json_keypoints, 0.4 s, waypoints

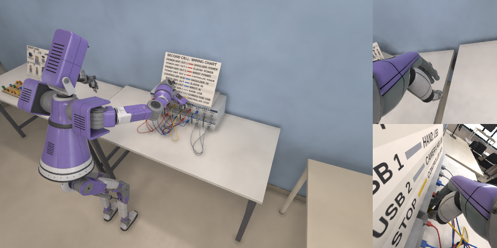R 609 -372 125, 10 -1 -100, -7 -100 0, 4, tips 16 33 124, 25 53 127, 7 51 125, -10 43 55. L 471 309 193, 8 -6 -100, -78 -62 -2, 25, tips 15 -27 125, 23 -67 126, 6 -67 125, -10 -40 66. Base. Camera -440 -940 1113, 64 33 -69, 44 -90 -3
{"right": {"points": [597.2, -370.9, 244.7, 609.4, -360.5, 125.2, 607.8, -384.0, 125.3], "thumb": [15.6, 33.5, 124.3], "index": [25.1, 53.3, 126.6], "middle": [7.0, 50.9, 124.9], "ring": [-9.9, 43.1, 55.3]}, "left": {"points": [462.1, 317.0, 312.6, 453.6, 295.3, 192.7, 488.9, 323.4, 193.6], "thumb": [15.2, -26.7, 124.7], "index": [23.1, -66.8, 125.9], "middle": [5.9, -66.9, 125.1], "ring": [-9.7, -40.2, 66.0]}, "base": [0.0, 0.0, 0.000]}

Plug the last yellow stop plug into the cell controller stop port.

{"right": {"points": [598.9, -370.9, 243.6, 610.7, -362.3, 124.1, 609.3, -382.2, 124.2], "thumb": [19.3, 68.2, 108.1], "index": [18.0, 31.5, 116.8], "middle": [4.7, 35.6, 116.1]}, "left": {"points": [464.4, 316.7, 311.8, 455.6, 294.9, 192.0, 491.0, 323.2, 192.8], "thumb": [15.3, -26.1, 124.7], "ring": [-9.7, -40.2, 66.1]}, "base": [0.5, 0.0, 0.001]}
